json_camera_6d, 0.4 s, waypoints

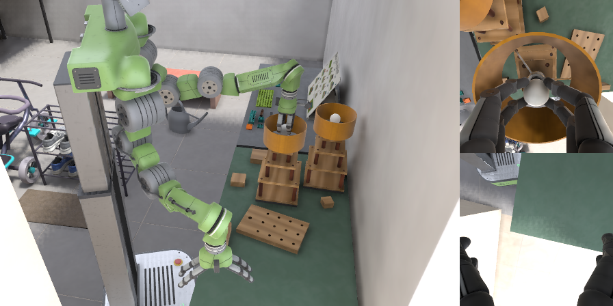R -41 378 1190, -1 81 59, 100 -5 8, 126, tips 19 -101 127, 18 102 129, -18 102 129, -18 -102 129. L 227 -100 1639, -1 80 59, -31 56 -77, 22, tips 19 18 145, 18 -19 146, -18 -20 146, -18 20 146. Base. Camera 1228, 1 -81 -59
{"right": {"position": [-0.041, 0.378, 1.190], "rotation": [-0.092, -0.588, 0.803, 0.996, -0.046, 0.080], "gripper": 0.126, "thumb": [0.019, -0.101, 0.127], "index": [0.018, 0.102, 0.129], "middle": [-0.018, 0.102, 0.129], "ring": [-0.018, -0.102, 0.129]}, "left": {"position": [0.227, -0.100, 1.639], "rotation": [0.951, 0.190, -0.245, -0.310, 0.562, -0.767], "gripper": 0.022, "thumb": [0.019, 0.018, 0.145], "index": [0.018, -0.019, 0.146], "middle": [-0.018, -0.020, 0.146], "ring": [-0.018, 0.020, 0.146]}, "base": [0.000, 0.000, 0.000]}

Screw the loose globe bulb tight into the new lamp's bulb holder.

{"right": {"position": [-0.041, 0.379, 1.190], "rotation": [-0.092, -0.588, 0.803, 0.996, -0.046, 0.081], "gripper": 0.126, "thumb": [0.019, -0.101, 0.127], "index": [0.018, 0.102, 0.128], "middle": [-0.018, 0.102, 0.129], "ring": [-0.018, -0.102, 0.129]}, "left": {"position": [0.228, -0.102, 1.638], "rotation": [0.952, 0.188, -0.240, -0.305, 0.562, -0.769], "gripper": 0.027, "thumb": [0.020, 0.021, 0.146], "index": [0.018, -0.023, 0.146], "middle": [-0.018, -0.023, 0.146], "ring": [-0.018, 0.023, 0.146]}, "base": [0.000, 0.000, 0.000]}
